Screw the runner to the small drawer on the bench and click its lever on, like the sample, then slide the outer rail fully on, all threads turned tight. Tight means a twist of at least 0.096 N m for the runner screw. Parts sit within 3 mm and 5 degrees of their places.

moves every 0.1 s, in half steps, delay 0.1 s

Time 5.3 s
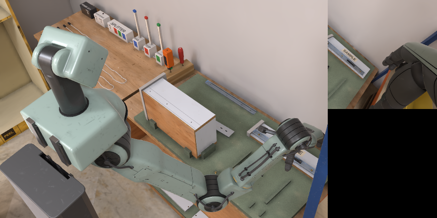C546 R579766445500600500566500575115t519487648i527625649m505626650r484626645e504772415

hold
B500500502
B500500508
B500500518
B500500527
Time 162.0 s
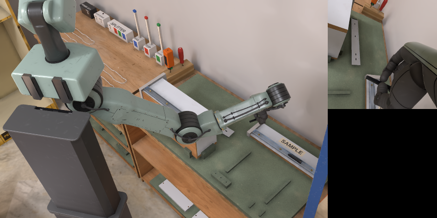C546 R560805520501600495480505598000t522543628i525566631m508553578r486551569e488764481

hold
hold
R478498507502508502500
R456498515503518503500
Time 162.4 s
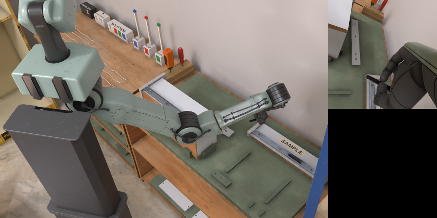C546 R560805520501600495481505598000t523543629i525565631m508553578r486551569e486766481

R434498520503526505500
R421498523503532507500
R412500526505534507500
R408500527507536508500
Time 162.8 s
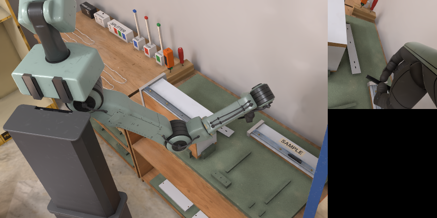C546 R545804525497600498502502600000t523543629i525565630m508553578r486551569e470780480

R406500528506538510500
R403500530504540509500
R399500531504540509500
R399500531506540510500
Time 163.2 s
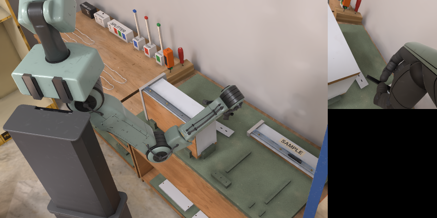C546 R524804532492600503531499595000t523543629i525565630m508553578r486551569e449791479

R401500529506540510500
R401500529506540510500
R401500529506540510500
R399500529505540507500
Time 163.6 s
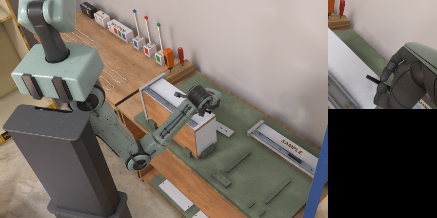C546 R501804539487599511559498581000t523543629i525565630m508553578r486551569e427798476

R404500528505538507500
R408500527506536510500
R430510521505528507500
R462528512503516505500
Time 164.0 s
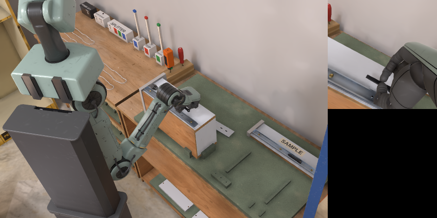C546 R481804546487597518579499561000t523543629i525565630m508553578r486551569e412799468

R485532505502506502500
hold
hold
hold
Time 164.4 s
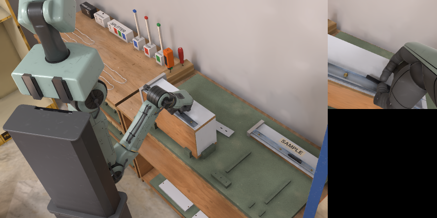C546 R477809547487597520582500557000t523543629i525565630m508553578r486551569e409799465

hold
R502504500498496502500
R502506500498494502500
R502506502498494502500
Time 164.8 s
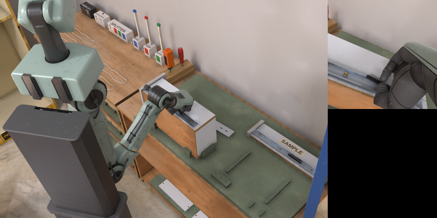C546 R478810547485597519581501559000t523543629i525565630m508553578r486551569e409799466

R502504502498494502500
R500502500
R500500500500498500500
R500500500
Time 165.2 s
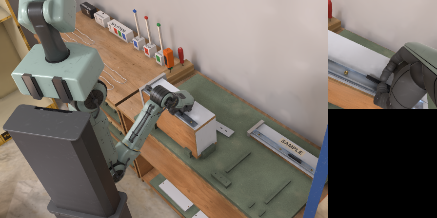C546 R478810547484597517579502562000t523543629i525565630m508553578r486551569e410799466

hold
hold
R498504498
R498506498
R500506498
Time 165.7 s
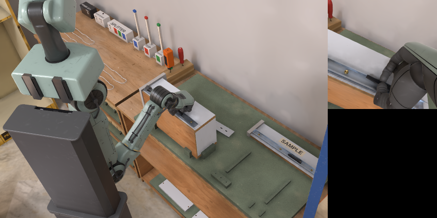C546 R478811547484597517579502562000t523543629i525565630m508553578r486551569e410799466

R500506500
R500506500
R500504500
hold
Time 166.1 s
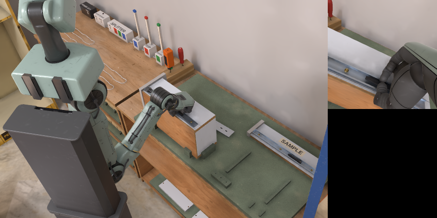C546 R478812547484597517579502562000t523543629i525565630m508553578r486551569e409799466

hold
R500498500503500505500
R500498500507502508500
R502498500506502510500
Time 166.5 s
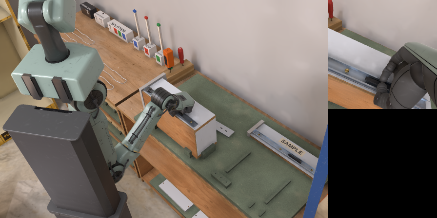C546 R478812547482596520579503561000t523543629i525565630m508553578r486551569e409799466

R502496500506500510500
R502496500506500510500
R500498500506502510500
R500500498
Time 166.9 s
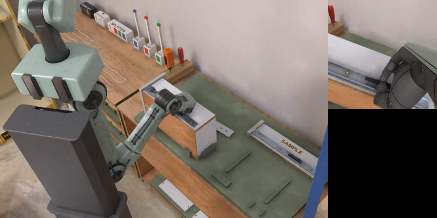C546 R478811547475594524579506561000t523543629i525565630m508553578r486551569e410799467

hold
hold
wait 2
R498502500
R498504500
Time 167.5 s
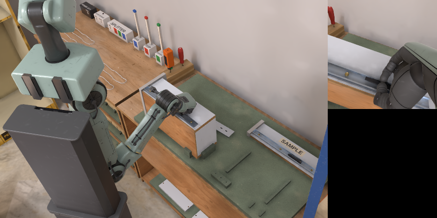C546 R478811547474593525579506561000t523543629i525565630m508553578r486551569e410799466

R500504500
R500504500
R500504500
hold
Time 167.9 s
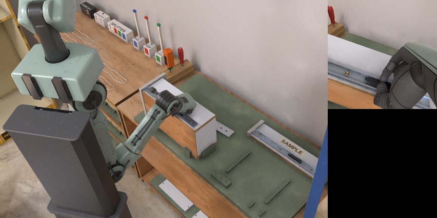C546 R477812547474593525579506561000t523543629i525565630m508553578r486551569e409799466

hold
R500500500500504500500
R502500500500508500500t501503499i500498499
Rt500501500i500499500
